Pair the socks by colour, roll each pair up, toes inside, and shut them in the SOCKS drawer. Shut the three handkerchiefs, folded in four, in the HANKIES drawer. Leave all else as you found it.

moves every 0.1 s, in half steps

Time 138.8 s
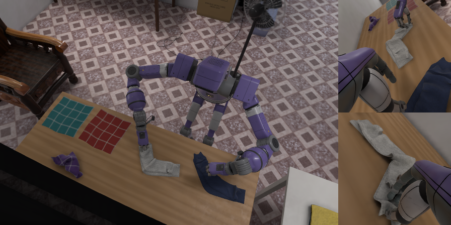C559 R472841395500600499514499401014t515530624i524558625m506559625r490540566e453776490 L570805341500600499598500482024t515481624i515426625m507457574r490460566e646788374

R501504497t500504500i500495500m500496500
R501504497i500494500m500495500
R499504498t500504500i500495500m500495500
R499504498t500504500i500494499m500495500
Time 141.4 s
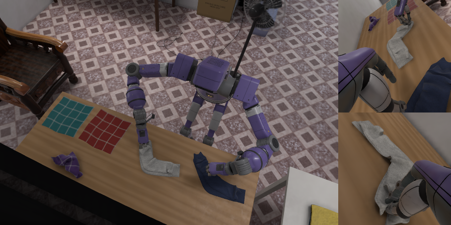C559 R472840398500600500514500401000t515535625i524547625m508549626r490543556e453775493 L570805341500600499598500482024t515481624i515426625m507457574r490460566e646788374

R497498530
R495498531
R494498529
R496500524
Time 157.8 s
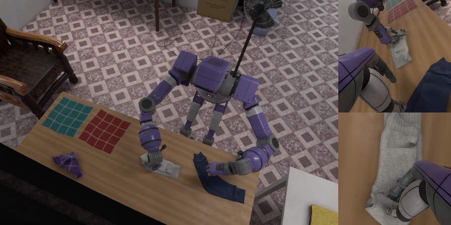C559 R482836370454567558542574448011t515533624i524557626m506561626r490541561e478770423 L570805341500600499598500482024t515481624i515426625m507457574r490460566e646788374

R503498496i500509499m500505500
R503498496t500498500i500503499m500501500
Ri500499500
Rt500501500i500499500
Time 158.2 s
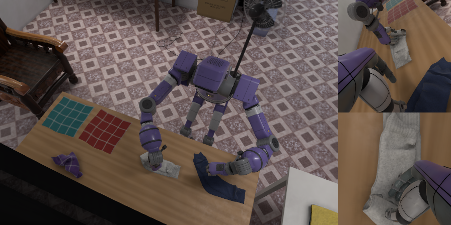C559 R482835370454567558542574448022t515528624i524565625m507565625r490540566e479770423 L570805341500600499598500482024t515481624i515426625m507457574r490460566e646788374

hold
hold
R510498489
R520496477
R523492474497498499500
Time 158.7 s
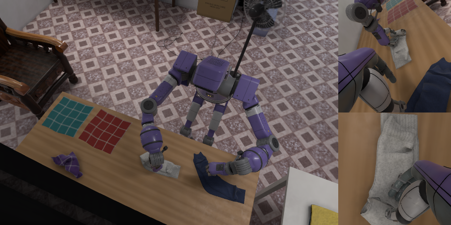C559 R485835367454567558542574448021t515529624i524565625m507565625r490540566e481770420 L570805341500600499598500482024t515481624i515426625m507457574r490460566e646788374

R520488477494496496500
R517480481489496492500
R515474486487494491500
R509482491490496494500
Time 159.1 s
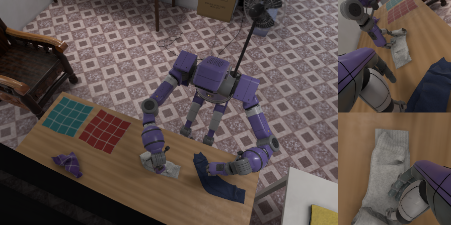C559 R489831363455573551547568444021t515529624i524565625m507565625r490540566e481768420 L570805341500600499598500482024t515481624i515426625m507457574r490460566e646788374

hold
R500500500
hold
hold
R499494503496500497500
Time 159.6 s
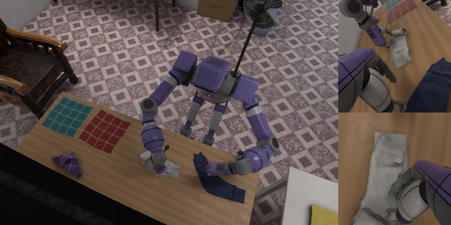C559 R489830362456575550548567443021t515529624i524565625m507565625r490540566e481768421 L570805341500600499598500482024t515481624i515426625m507457574r490460566e646788374

R495490504492502493500
R491484509488504488500
R490480511482506486500
R486476513479506483500e449490551
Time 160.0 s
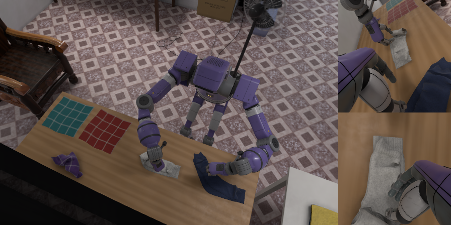C559 R488827364463582544551557436021t515529624i524565625m507565625r490540566e473767427 L570805341500600499598500482024t515481624i515426625m507457574r490460566e646788374

R485476516478506482500
R484478518477506480500
R483482521477506480500
R480490523477506480500
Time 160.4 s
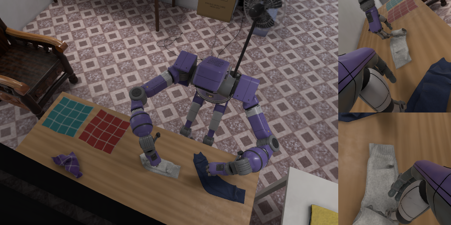C559 R485823367477593530555537425021t515529624i524565625m507565625r490540566e463767440 L570805341500600499598500482024t515481624i515426625m507457574r490460566e646788374

R480494523475506481500
R479498526475506481500
R479500526476504483500
R478500528474504483500
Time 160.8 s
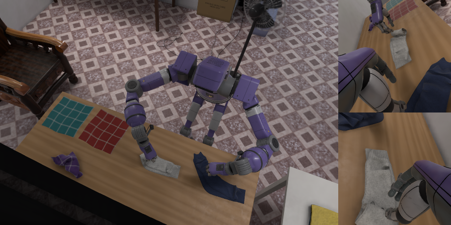C559 R481822372492599512556515418021t515529624i524565625m507565625r490540566e456770456 L570805341500600499598500482024t515481624i515426625m507457574r490460566e646788374

R476502529474504483500
R475504532474504483500
R474504534474502483500
R473506537474502483500
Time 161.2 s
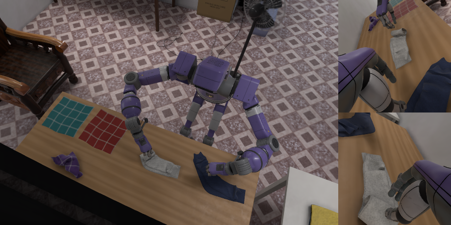C559 R476823378504600492554491416021t515529624i524565625m507565625r490540566e453773474 L570805341500600499598500482024t515481624i515426625m507457574r490460566e646788374

R472508538474504482500
R472512538474504482500
R470514539476504483500
R470516539477502484500
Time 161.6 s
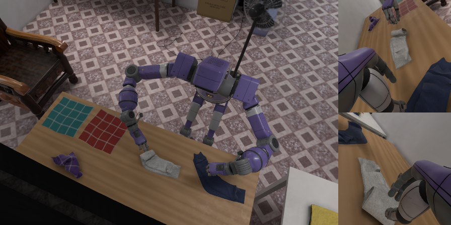C559 R470825386516595473549468419021t515529624i524565625m507565625r490540566e453774489 L570805341500600499598500482024t515481624i515426625m507457574r490460566e646788374

R473514533479502488500
R481512525484502490500
R484510518489502492500
R492506511494500496500
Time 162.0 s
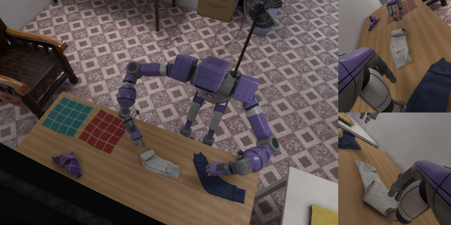C559 R466827391523589461544454423021t515529624i524565625m507565625r490540566e454775496 L570805341500600499598500482024t515481624i515426625m507457574r490460566e646788374

R497502504497500499500
hold
hold
Ri500501500
Rt515506500i501511501m500505502r500500501
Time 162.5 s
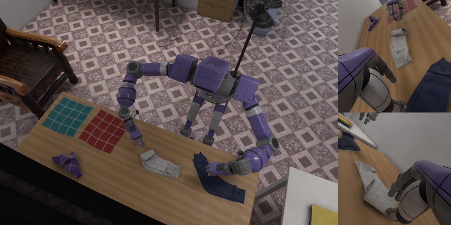C559 R465827392523588459544453423021t515529624i524565625m507565625r490540566e454775497 L570805341500600499598500482024t515481624i515426625m507457574r490460566e646788374

Rt539523492i503539498m500528505r500499515
Rt549541477i503558487m499561496r497525547
Rt534553462i501561472m498571481r493577547
Rt502554457i499535479m498556472r493597516
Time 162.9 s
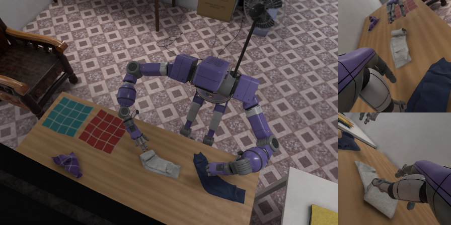C559 R465827391524588459544453423042t568568603i527625614m506625623r487567616e454775497 L570805341500600499598500482024t515481624i515426625m507457574r490460566e646788374

Rt490535471i499516487r496577481
Rt489516487i500507493r499535478
Rt493504499m500503497
R501502502t496501501
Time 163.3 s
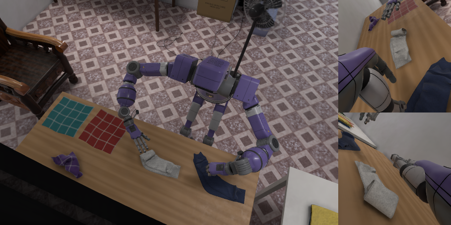C559 R465827391524588459544453423030t558603575i526643598m505653602r483645598e454775497 L570805341500600499598500482024t515481624i515426625m507457574r490460566e646788374

R506512504
R510522506497502499500t499501499
R513536509494504496500m500500499
R517548512491504495500
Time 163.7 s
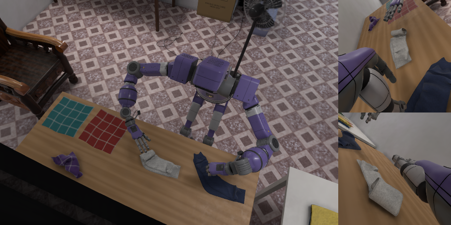C559 R467832393524587457542451424030t556604575i526643597m505654602r483645598e455777498 L570805341500600499598500482024t515481624i515426625m507457574r490460566e646788374

R518558509491504495500m499500500
R513562505492504497500e520556504
R509560500495502498500e522562500
R507556497m500499500e522556494
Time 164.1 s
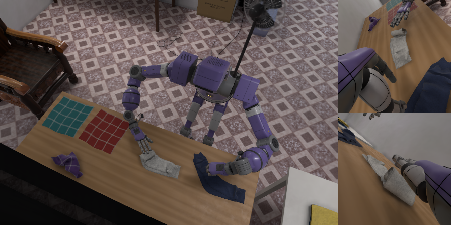C559 R470844394525584452539446426030t556604575i526643597m504654602r483645598e459788499 L570805341500600499598500482024t515481624i515426625m507457574r490460566e646788374

R504544494e517542490
R500530496e512526492
R500516500e507514497
hold
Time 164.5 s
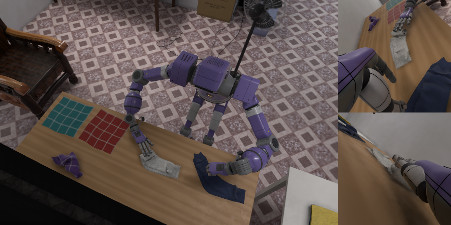C559 R471852393526584452539445426029t556604575i526643597m504653602r483645598e462794497 L570805341500600499598500482024t515481624i515426625m507457574r490460566e646788374

R500500500
hold
R501498497
R499498494500498500500
R499498489500494500500
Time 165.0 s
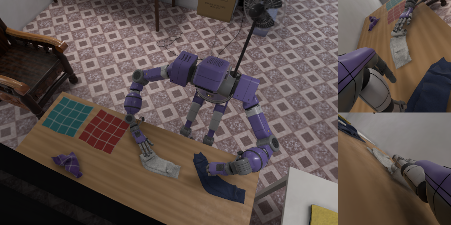C559 R471851392526584452540445426029t556604575i526643597m504653602r483645598e462795497 L570805341500600499598500482024t515481624i515426625m507457574r490460566e646788374

R503500483500490500500e502516477
R506500480500486500500e505520469
R506498475500484500500e503516461
R505498473501482502500e503514454
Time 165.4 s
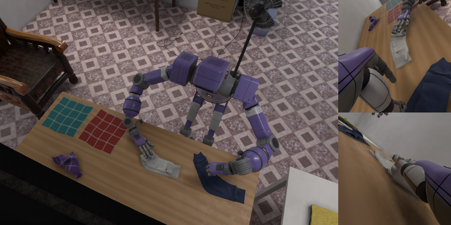C559 R472851388530584454547445431029t556604575i526643597m504653602r483645598e462798490 L570804341500600499598500482024t515481624i515426625m507457574r490460566e646788374

R507500472503480501500e503514450
R509500472502480499500e504510447
R508500474500482500500
R507500477500484500500
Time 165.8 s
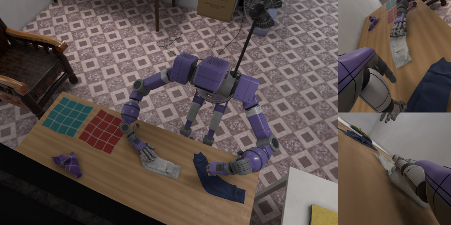C559 R474851382537584460557446438029t556604575i526643597m504653602r483645598e463801479 L570805341500600499598500482024t515481624i515426625m507457574r490460566e646788374

R507500483500488500500
R506500488500490500500
R504500494
hold
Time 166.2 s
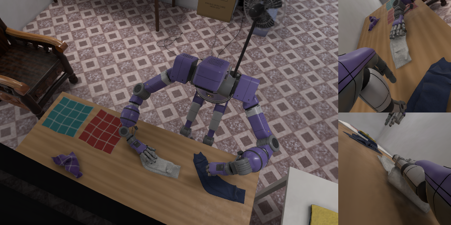C559 R475851380540584463561446442029t556604575i526643597m504653602r483645598e464801473 L570805341500600499598500482024t515481624i515426625m507457574r490460566e646788374

hold
hold
R500504500
R500508500
R500510500
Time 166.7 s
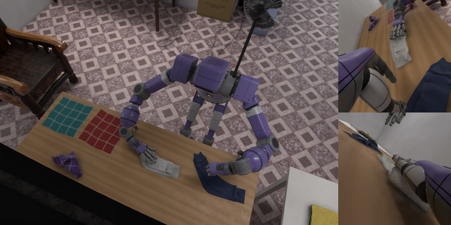C559 R475852380540584463561446442029t556604575i526643597m504653602r483645598e464802473 L570805341500600499598500482024t515481624i515426625m507457574r490460566e646788374

R499510503
R499510503
R500508500
R500506500
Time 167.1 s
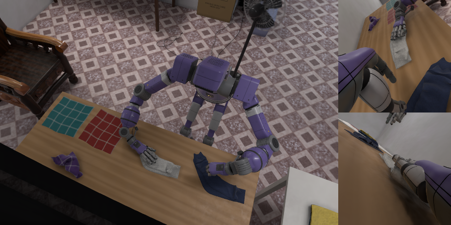C559 R475854380540584463561446442029t556604575i526643597m504653602r483645598e465803472 L570805341500600499598500482024t515481624i515426625m507457574r490460566e646788374

R500502500
hold
hold
hold
R503500496500498500500
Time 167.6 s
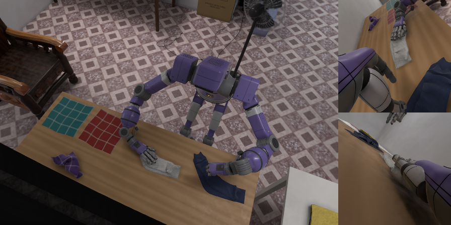C559 R475854380540584463561446442029t556604575i526644597m504653602r483645598e465803472 L570805341500600499598500482024t515481624i515426625m507457574r490460566e646788374

R506500493498494501500
R509500487500490500500
R512500483500488500500
R514498482500488500500
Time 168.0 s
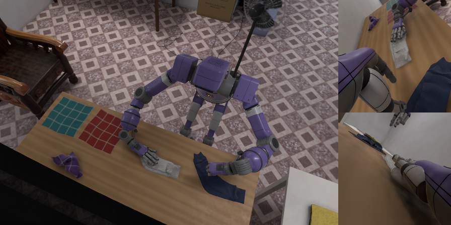C559 R478854377542584466565445448029t556604575i526644597m504653602r483645598e467803467 L570805341500600499598500482024t515481624i515426625m507457574r490460566e646788374

R513500485500488500500
R509500487500490500500
R506498490500494500500
hold
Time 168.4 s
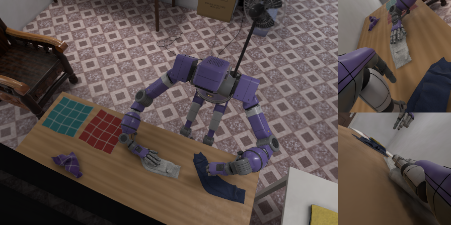C559 R480854375544584468568445452029t556604575i526644597m504653602r483645598e468803461 L570805341500600499598500482024t515481624i515426625m507457574r490460566e646788374

R502500499
hold
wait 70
R503502496500496500500
R507502492500492500500
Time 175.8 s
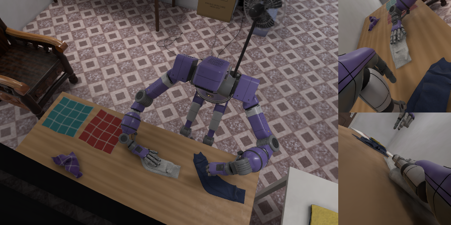C559 R480854374545584469569445452029t556604575i526644597m504653602r483645598e469803460 L570805341500600499598500482024t515481624i515426625m507457574r490460566e646788374

R514502487500490500500
R516500483500488500500
R521500483500484500500
R523500483501484502500
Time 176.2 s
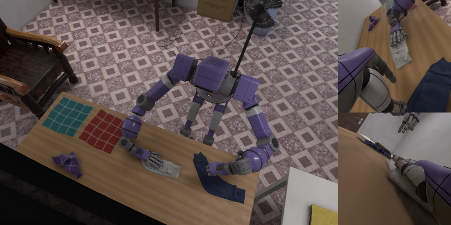C559 R484854371548584473573445460029t556604575i526644597m504653602r483645598e472802451 L570805341500600499598500482024t515481624i515426625m507457574r490460566e646788374

R525500482503484501500
R525500484502486499500
R526500485500490500500
R525500488500494500500
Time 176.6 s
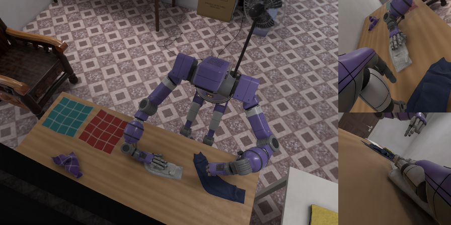C559 R489854368550584478577445467029t556604575i526644597m504653602r483645598e476801442 L570805341500600499598500482024t515481624i515426625m507457574r490460566e646788374

R525500488500494500500
R527500487500494500500
R525500488501496502500
R522498490500496500500
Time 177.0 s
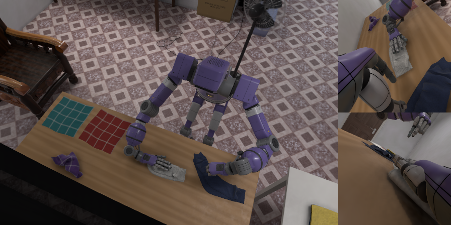C559 R495854366551584481578446470029t556604575i526644597m504653602r483645598e478801440 L570805341500600499598500482024t515481624i515426625m507457574r490460566e646788374

R516498492500496500500
R511500495
R507500497
hold
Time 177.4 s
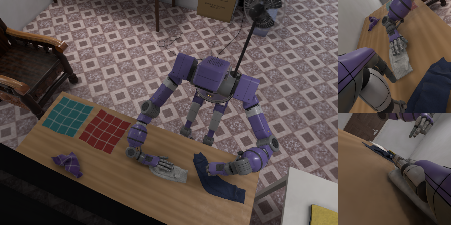C559 R498854364551584481579446471029t556604575i526644597m504653602r483645598e480801438 L570805341500600499598500482024t515481624i515426625m507457574r490460566e646788374

R500500500
hold
hold
R500482500e484492512
R500458500
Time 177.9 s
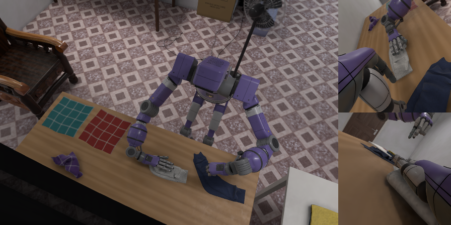C559 R498851364551584481579446471029t556604575i526644597m504653602r483645598e478800439 L570805341500600499598500482024t515481624i515426625m507457574r490460566e646788374

R499434503499502498500
R497418504499506498500
R489412510498516496500
R482416518497522495500e451482574
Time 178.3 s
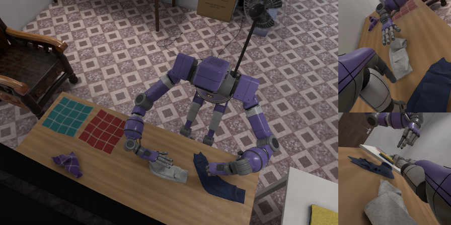C559 R496834365550583477576445465029t556604575i526644597m504653602r483645598e469798450 L570805341500600499598500482024t515481624i515426625m507457574r490460566e646788374

R479432521497520495500
R482452518498514496500
R491476509498506496500
R499492503499502498500
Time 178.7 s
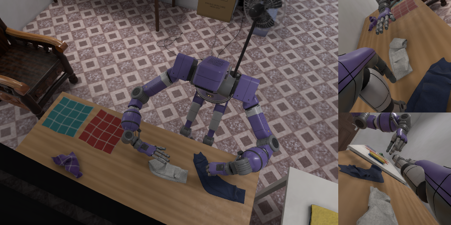C559 R493825368550582471571443459029t556604575i526644597m504653602r483645598e463794460 L570805341500600499598500482024t515481624i515426625m507457574r490460566e646788374

hold
hold
hold
Rt510494502i500495505m501498503r500498501
Rt522472518i499485515m501487512r500480515
